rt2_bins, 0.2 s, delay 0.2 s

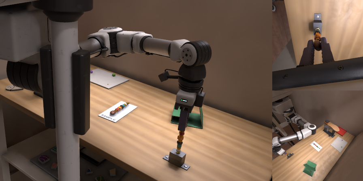R 405 -379 142, 1 0 -100, 99 -11 1, 16. Base. Camera -351 -400 572, 89 20 -41, 26 -96 9

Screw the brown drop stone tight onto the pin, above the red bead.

0 128 128 128 128 128 128 224 128 128 128
